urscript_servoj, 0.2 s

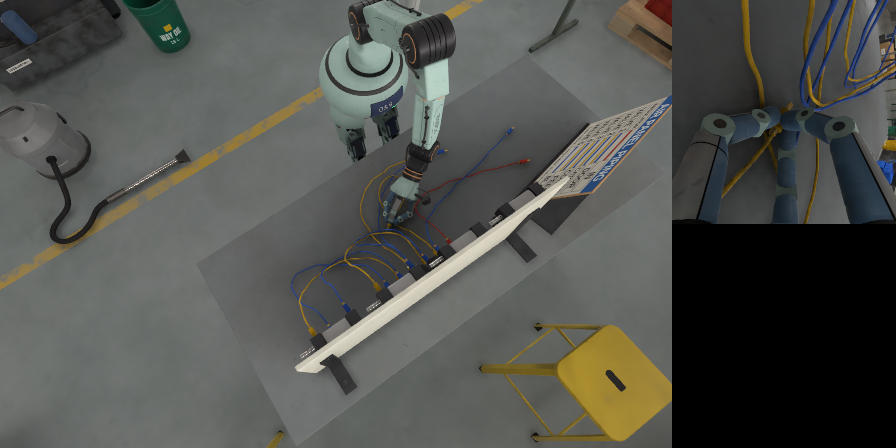R joints 12 49 119 56 -49 53, 480 -268 871, 37 -72 -59, -64 -65 41, 4, tips 0 -12 145, 5 2 142, -9 9 146. Torso joints 313. Base. Camera 835 -601 2083, -35 14 -93, 55 83 -8
servoj([0.2094, 0.8474, 2.0754, 0.9737, -0.8498, 0.9200])
rq_move(248)
set_thumb([0.000, -0.012, 0.145])
set_index([0.005, 0.002, 0.142])
set_middle([-0.009, 0.009, 0.146])
set_torso([0.313])
set_base([0.000, 0.000, 0.0000])

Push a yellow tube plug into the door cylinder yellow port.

servoj([0.2055, 0.7951, 2.0994, 1.0027, -0.8359, 0.8826])
rq_move(255)
set_thumb([0.000, -0.008, 0.144])
set_index([0.004, 0.003, 0.143])
set_middle([-0.003, 0.002, 0.142])
set_base([0.000, 0.000, 0.0005])
